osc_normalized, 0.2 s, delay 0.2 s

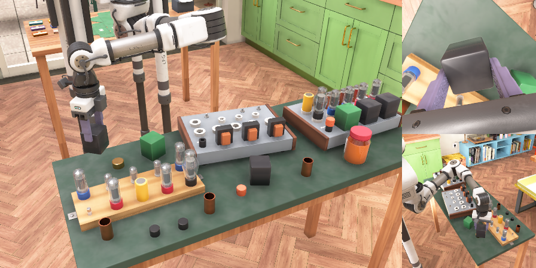R 536 -259 136, -1 -1 -100, -70 71 0, 57. Base. Camera 1504 -473 729, -73 42 -54, 51 86 -1

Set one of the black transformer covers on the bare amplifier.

[0.088, 0.229, 0.041, -0.003, -0.004, 0.232, 0.14, 0.000, 0.000, 0.000]
